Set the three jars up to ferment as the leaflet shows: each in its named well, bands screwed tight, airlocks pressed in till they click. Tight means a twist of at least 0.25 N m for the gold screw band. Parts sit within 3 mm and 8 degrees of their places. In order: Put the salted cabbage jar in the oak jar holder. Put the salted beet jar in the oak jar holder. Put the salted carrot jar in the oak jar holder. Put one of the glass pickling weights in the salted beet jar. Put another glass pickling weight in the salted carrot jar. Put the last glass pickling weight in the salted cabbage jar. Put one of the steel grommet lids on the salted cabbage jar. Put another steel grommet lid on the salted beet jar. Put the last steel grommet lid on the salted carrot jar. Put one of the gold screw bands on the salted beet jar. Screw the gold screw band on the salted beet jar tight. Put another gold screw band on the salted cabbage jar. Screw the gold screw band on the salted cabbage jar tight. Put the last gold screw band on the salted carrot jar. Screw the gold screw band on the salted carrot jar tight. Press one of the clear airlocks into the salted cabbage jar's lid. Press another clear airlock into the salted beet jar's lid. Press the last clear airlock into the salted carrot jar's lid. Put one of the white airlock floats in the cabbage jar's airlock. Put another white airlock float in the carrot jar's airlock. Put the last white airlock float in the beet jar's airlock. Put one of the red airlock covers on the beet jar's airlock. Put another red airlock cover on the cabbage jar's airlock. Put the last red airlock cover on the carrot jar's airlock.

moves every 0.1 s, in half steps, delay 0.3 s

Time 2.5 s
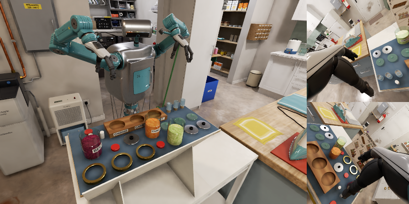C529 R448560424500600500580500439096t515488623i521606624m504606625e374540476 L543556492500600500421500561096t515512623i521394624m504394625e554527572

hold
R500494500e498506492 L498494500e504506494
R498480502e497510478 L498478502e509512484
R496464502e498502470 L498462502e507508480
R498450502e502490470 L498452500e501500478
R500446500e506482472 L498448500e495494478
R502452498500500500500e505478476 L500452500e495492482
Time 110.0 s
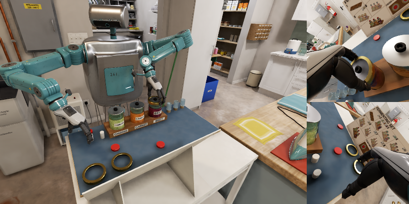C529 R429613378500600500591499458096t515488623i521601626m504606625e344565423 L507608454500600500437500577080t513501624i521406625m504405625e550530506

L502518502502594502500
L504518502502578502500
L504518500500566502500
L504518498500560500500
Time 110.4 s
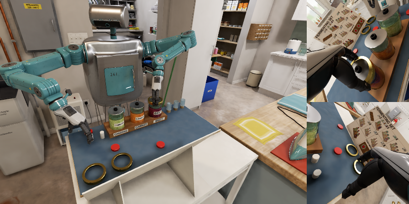C529 R429613378500600500591499458096t515488623i521601626m504606625e344565423 L507608454501600500508500600080t513501624i522406625m504405625e559532524

L504520498502560500500
L502520498502566500500
L504520500502578500500
L504520500502592500500
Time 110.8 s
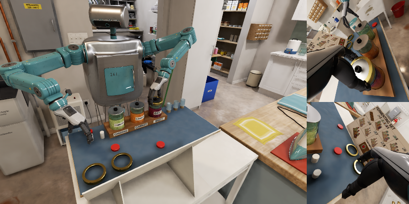C529 R429613378500600500591500458096t515488623i521601626m504606625e344565423 L507609455500600499556501583080t514501624i522406626m504406625e558528527

L502520500502602500500
L502520498502606500500
L502520498502606500500
L502520498502608500500
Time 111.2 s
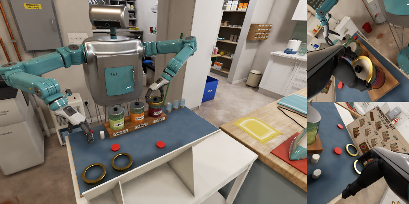C529 R429613378500600500591500458096t515488623i521601626m504606625e344565423 L507609455501600499591500541080t516501624i522406625m504406625e561542523

L502520498502608498500
L500520498502606498500
L500520498502602498500
L500520498500586500500
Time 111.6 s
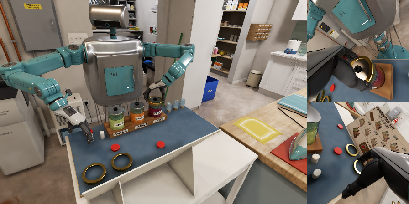C529 R429613378500600500591500458096t515488623i521601626m504606625e344565423 L508609455499600499590500457080t516501624i522406625m504406625e552551503

L500520498500568500500
L500518498500554498500
L500518498500544498500
L500518498500536500500
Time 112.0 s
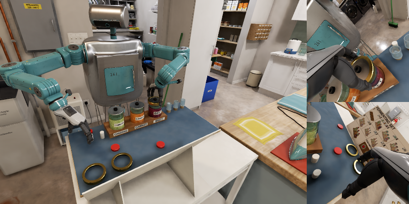C529 R429613378500600500591500458096t515488623i521601626m504606625e344565423 L508609455499600500549500413080t516501624i522406625m504406625e545552494

L500518498500532500500
L498518498500530500500
L498518498500528500500
L500518498500526500500
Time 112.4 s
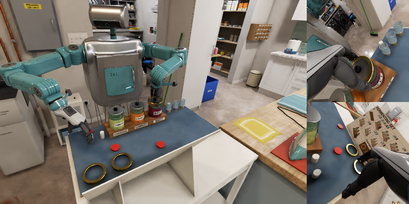C529 R429613378500600500591500458096t515488623i521601626m504606625e344565423 L508609454500600500517500402080t516501624i522406625m504406625e541552490

L500518498500524500500
L498518498500524500500
L498518498500526500500
L500518498500526500500
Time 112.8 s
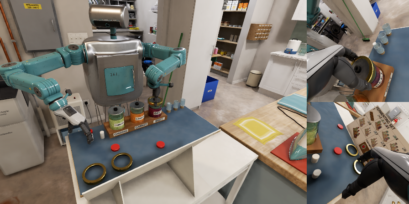C529 R429613378500600500591500458096t515488623i521601626m504606625e344565423 L508609454500600500495500400080t516501624i522406625m504406625e539552488

L500518498500524500500
L502500498500494500500
Lt499455495
L500504498
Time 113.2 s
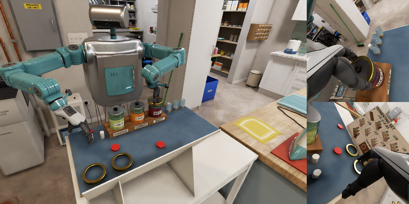C529 R429613378500600500591500458096t515488623i521601626m504606625e344565423 L508609454500600500480500402080t519501624i521406625m503406625e538552487

hold
Lt504455495m500516499
R504502494500498500500 Lt502472500i499518501m500510500
R513506483500494500500 L500502498t500495500i500503500m500502500e498490500
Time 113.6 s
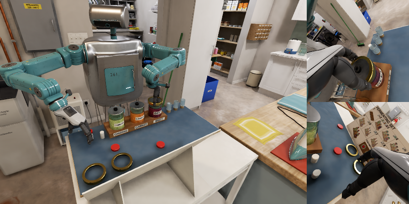C529 R429613378500600500591500458096t515488623i521601626m504606625e344565423 L508609454500600500483500401080t516500624i522405625m504405625e538552487

R526514467500490500500 Lt499501500i500499500m500499500e498484500
R539526452500490500500 Lt499501500i500499500m500499500
R545538443500490500500 Lt500502500i500499500m500498500e498488500
R548544439500490500500 Lt500502500i500499500m500498500
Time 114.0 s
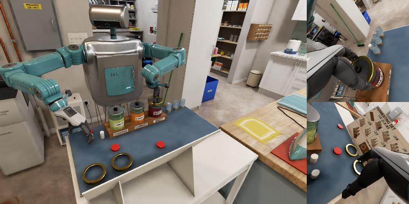C529 R430613376500600500592500460096t515488623i521601626m504606625e346566422 L508609454500600500483500401081t517501625i522405625m504405625e538551487

R548546441500490500500 L500496500t500507499i500494500m500493500e496480500
R547548443498492500500 L500484500t499509499i499492499m501491500e496476500
R541546448498492500500 L500470500e498470504
R530538462498490500500 L500458502m500497500e500470506
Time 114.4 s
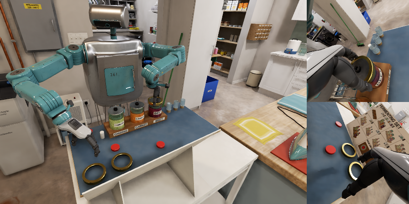C529 R439620365500600501595500467096t515488623i521601626m504606625e360571415 L508609454500600500483500401087t516504624i522402625m504402625e537549487

R519526475498492500500 L502452500500488500500e504482506
L508462500500460500500
L516476501500436500500i500499500
L528486500500424500500
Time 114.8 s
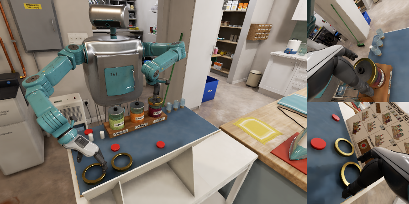C529 R448630354501600501597500475096t515488623i521601626m504606625e380576412 L508602454500600500484500401096t515512623i521395624m504393625e537542488

L542492498502420502500e540506538
R500502500 L554500499500418502500e545504547
L562506500500416500500e547506553
L568512500500416500500e547512557
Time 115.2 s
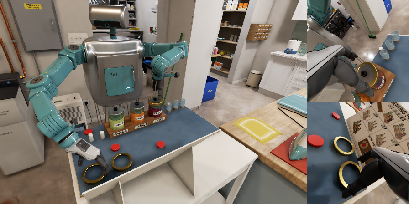C529 R448631353501600500597500476096t515488623i521601626m504606625e380576412 L512597454500600500530499405096t515513623i521394624m504393625e544543494

L572516498500418500500e543512559
L574522498500418500500e540514564
L574526498500418500500e536514564
L572528500500418500500e534516566
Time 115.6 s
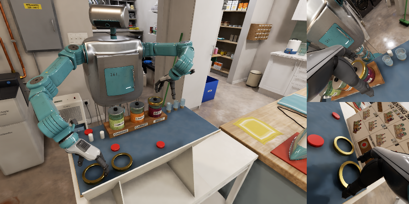C529 R448631353501600500597500476096t515488623i521601626m504606625e380576412 L524598453500600500575500434096t515513623i521394624m504393625e551544503

L568528500500418500500e530514568
L560532500498418500500e526510568
L552530499498418500500
L542532500500418500500
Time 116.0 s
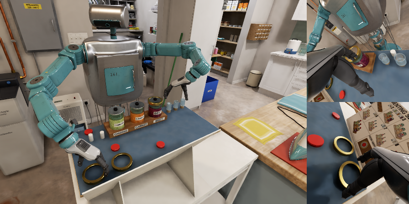C529 R448631353501600500597500476096t515488623i521601626m504606625e380577411 L541604453500600501600500497096t515513623i521394624m504393625e561548519

L528530500500426500500
L514522499498444500500
L506512498498462500500e504494530
Le501492512
